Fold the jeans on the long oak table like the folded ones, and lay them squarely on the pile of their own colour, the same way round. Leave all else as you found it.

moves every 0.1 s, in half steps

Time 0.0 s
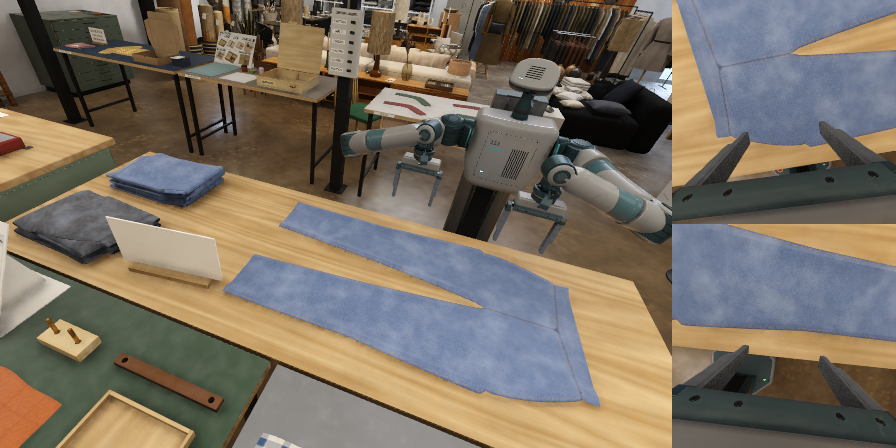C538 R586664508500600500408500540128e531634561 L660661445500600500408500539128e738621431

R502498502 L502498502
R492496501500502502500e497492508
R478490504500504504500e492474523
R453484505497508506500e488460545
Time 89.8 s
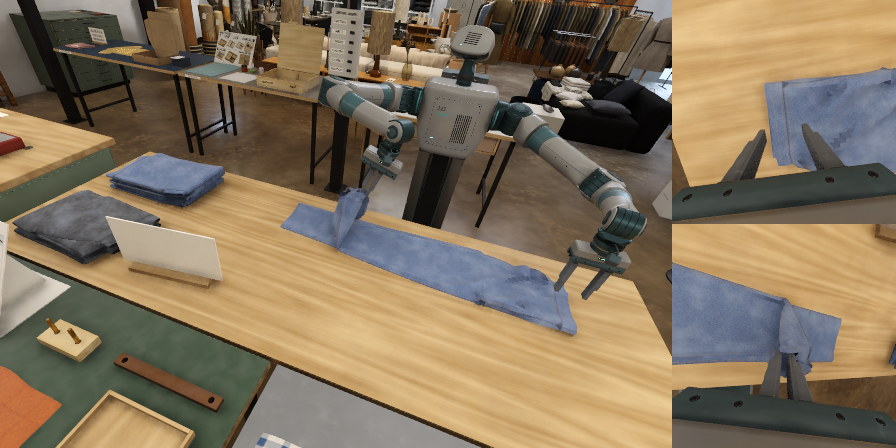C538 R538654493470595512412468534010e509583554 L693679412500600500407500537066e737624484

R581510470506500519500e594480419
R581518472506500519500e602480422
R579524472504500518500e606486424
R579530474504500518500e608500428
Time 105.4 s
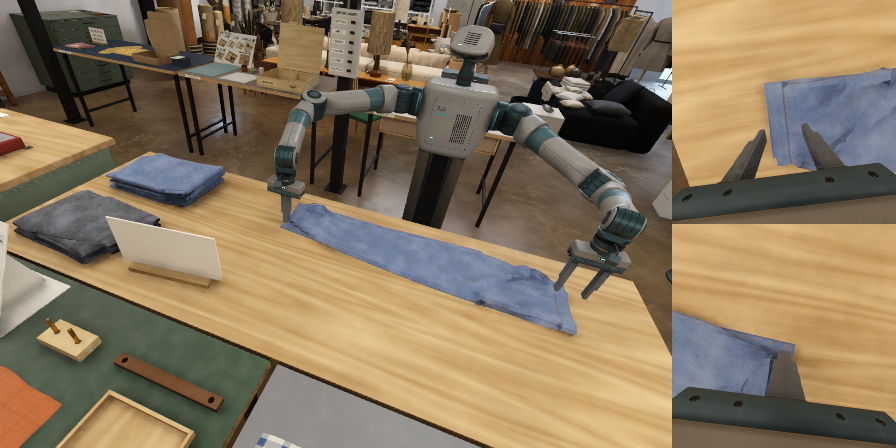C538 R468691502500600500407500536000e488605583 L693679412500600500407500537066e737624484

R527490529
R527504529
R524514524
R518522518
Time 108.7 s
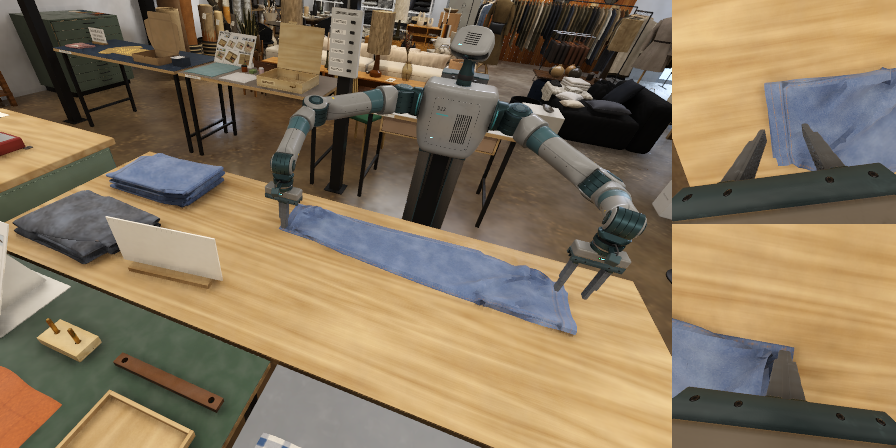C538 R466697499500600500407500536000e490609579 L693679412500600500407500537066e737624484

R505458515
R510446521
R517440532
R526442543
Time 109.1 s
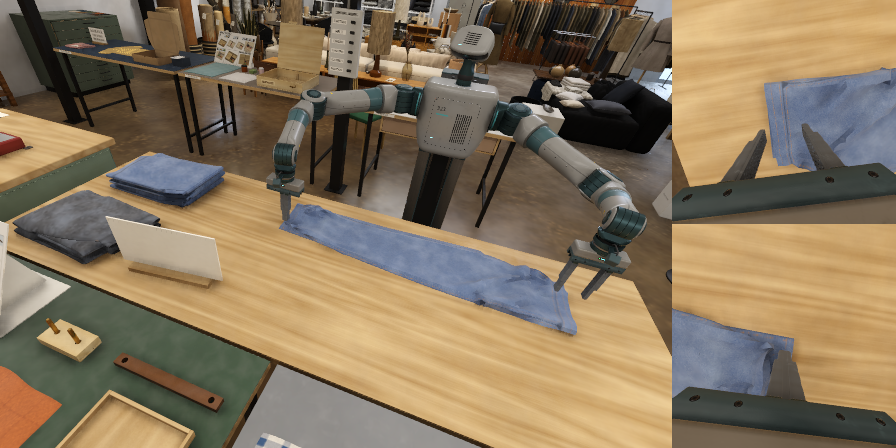C538 R468689502500600500407500537000e487605583 L693679412500600500407500537066e737624484

R535452556
R542464564
R549478573
R553490576
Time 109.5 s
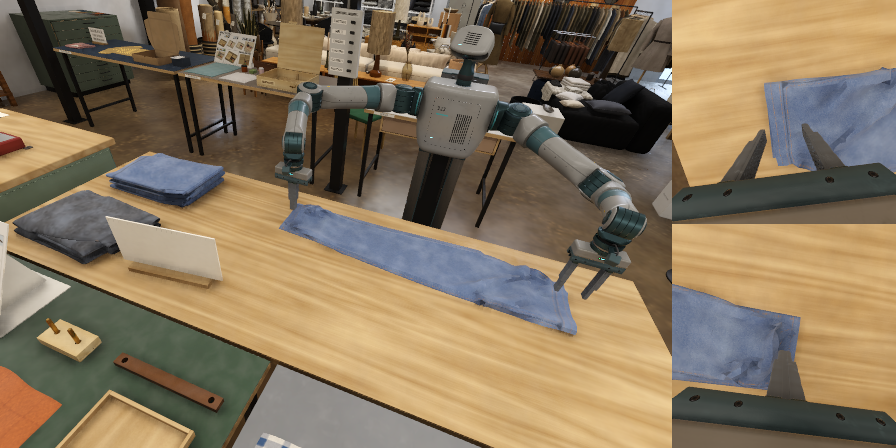C538 R475683513499600500407500537000e483601595 L693679412500600500407500537066e737624484

R553500576
R553508572e486500557
R548512565e489502549
R545514559e494502542
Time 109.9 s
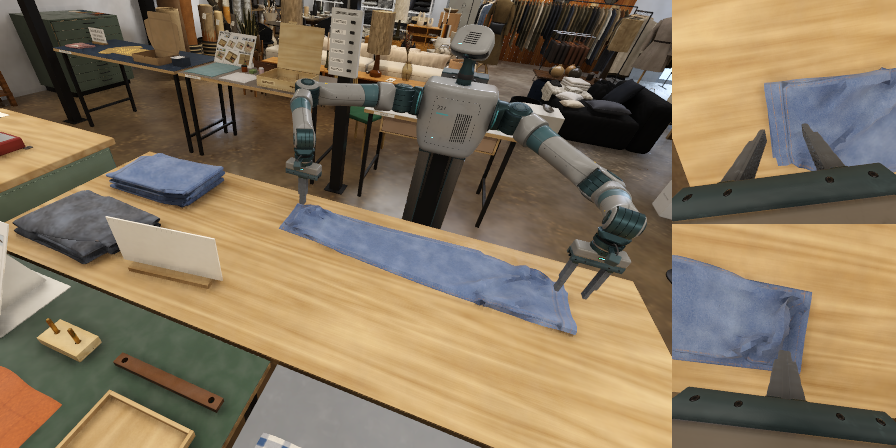C538 R483684524499600500407500537000e480601607 L693678412500600500407500537066e737624484

R536514548
R527512537
R518504522
hold
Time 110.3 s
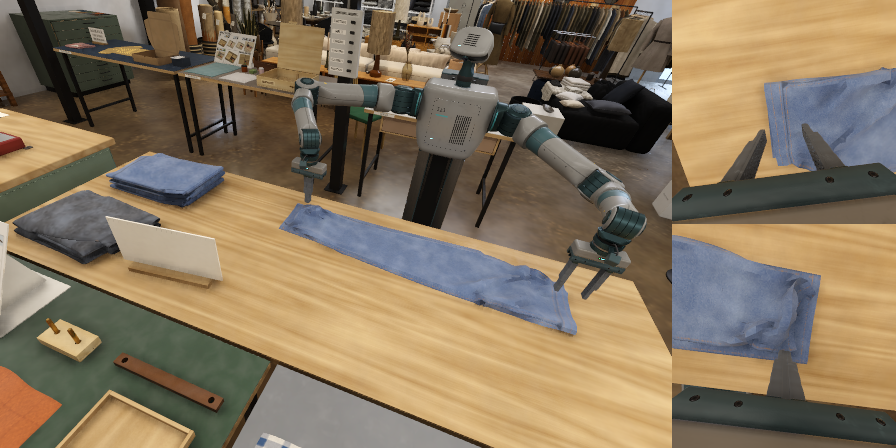C538 R487686529500600500407500537000e480601613 L693679412500600500407500537066e737625484

hold
hold
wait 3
R504498502 B500499500
R506498501 B501498500
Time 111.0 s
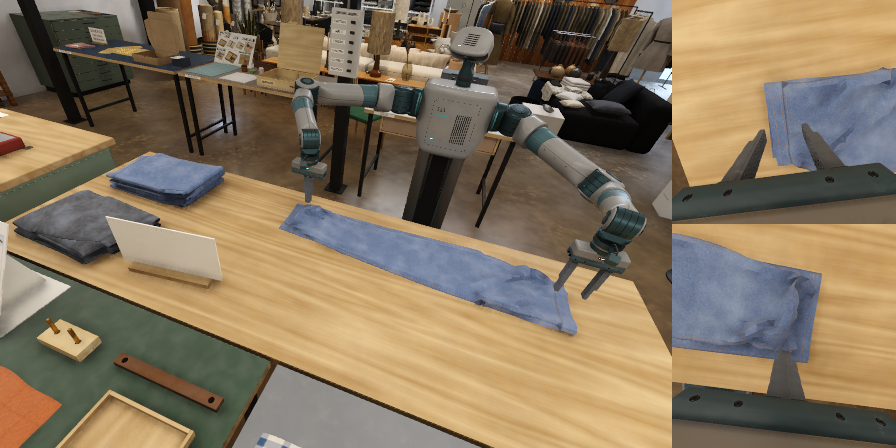C538 R487686530500600500407500537000e479601613 L693679412500600500407500537066e736625484

R506498501 B501497500
R508500501 B501497500
R510500501 B501496500
R514498501 B501496500
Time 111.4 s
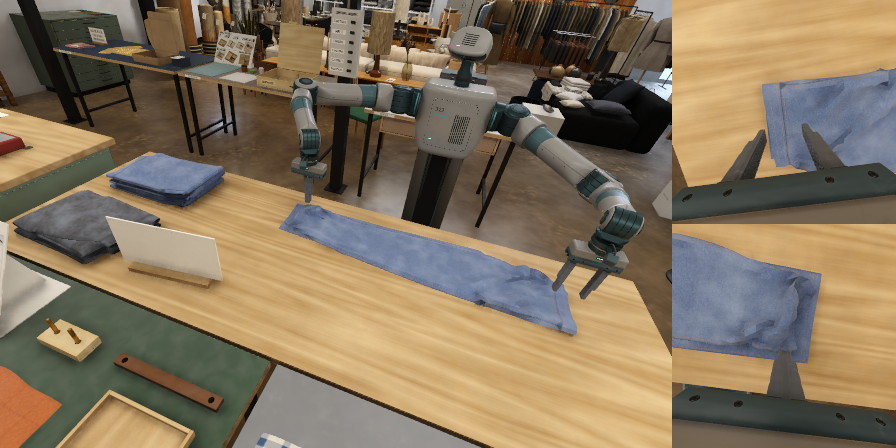C538 R487687530500600500407500537000e478602613 L691679412500600500407500537066e735625484

R514498499 B501495500
R516498500 B501494500
R518498500 B502493500
R520498500 B502493500
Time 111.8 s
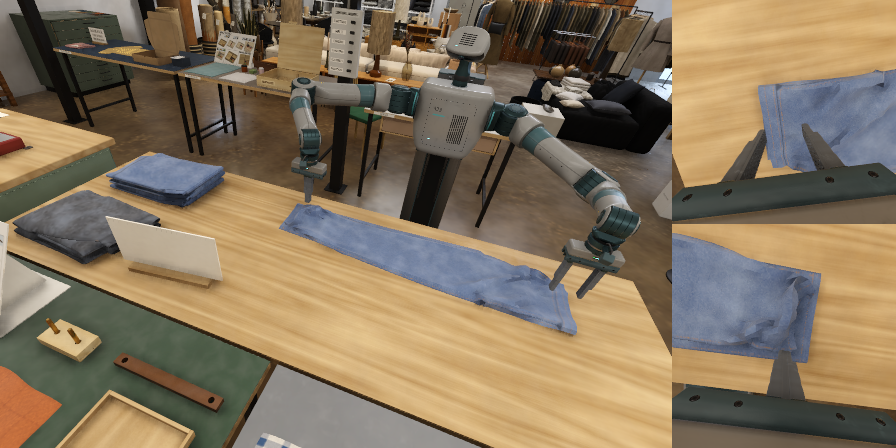C538 R487686530500600500407500537000e475602612 L689679412500600500407500537066e732625485

R522498500 B502493500
R524498498 B502492500
R526496499 B503491500
R526498499 B503490500
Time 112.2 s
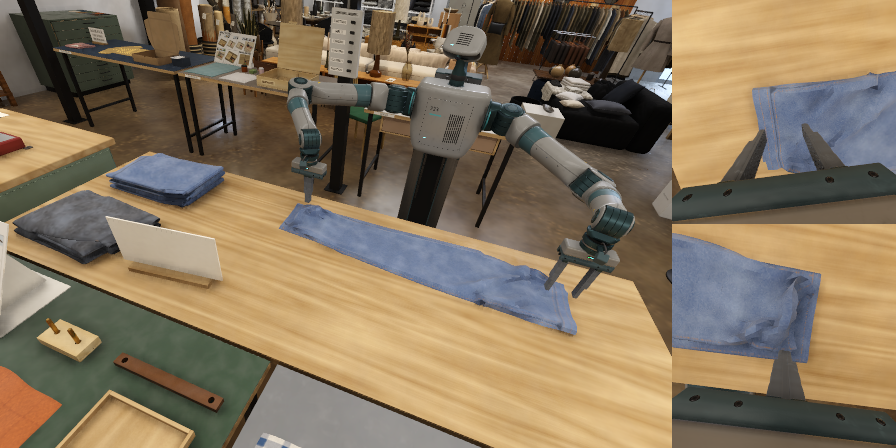C538 R487686530500600500407500537000e472602612 L685679413500600500407500537066e729625485

R526498499 B503490500
R528498499 B502489500
R532498499 B503489500
R534498499 B503489500
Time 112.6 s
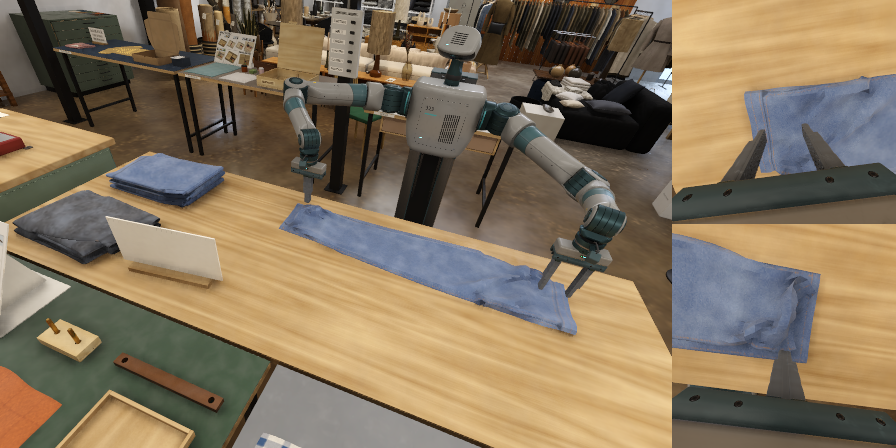C538 R487686530500600500407500537000e467602611 L681679413500600500407500537066e724625486

R534498497 B503488499
R537498496 B503487499
R536498498 B504487500
R536500498 B504487500
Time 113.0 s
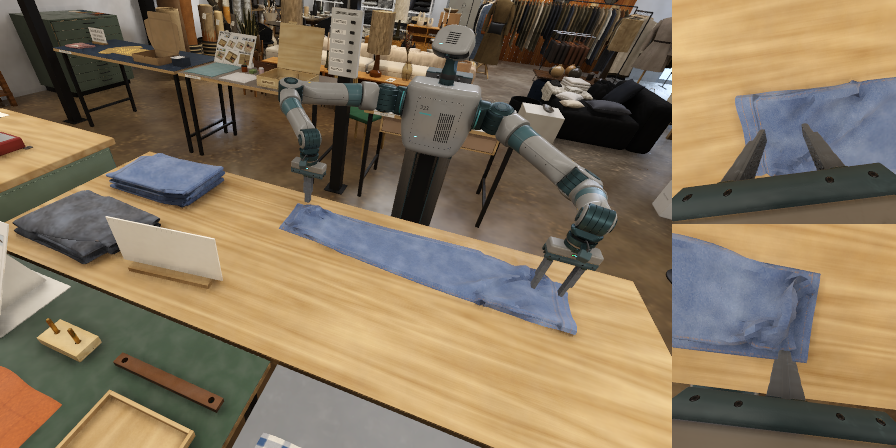C538 R487686530500600500407500537000e462602609 L675678414500600500407500537066e718625486

R538498498 B504486500
R540498498e507494473 B504485500
R540498498 B504485500
R542498498 B504485500
